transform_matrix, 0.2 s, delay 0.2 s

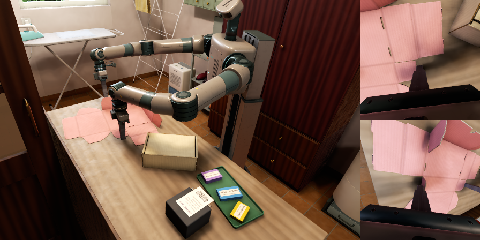R 761 -70 56, -10 38 -92, -24 89 40, 0. L 674 262 12, 0 1 -100, -25 97 1, 0. Base. Camera 637 1253 767, -21 -81 -55, -98 21 6
right matrix: -0.967 -0.236 -0.101 0.761 -0.256 0.888 0.383 -0.070 -0.001 0.396 -0.918 0.056; gripper: 0.000
left matrix: -0.968 -0.252 -0.002 0.674 -0.252 0.968 0.005 0.262 0.001 0.006 -1.000 0.012; gripper: 0.000
base: 0.000 0.000 0.000

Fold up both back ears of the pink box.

right matrix: -0.967 -0.235 -0.100 0.744 -0.256 0.894 0.369 -0.003 0.003 0.382 -0.924 0.034
left matrix: -0.968 -0.252 0.001 0.674 -0.252 0.968 -0.002 0.261 -0.001 -0.003 -1.000 0.011
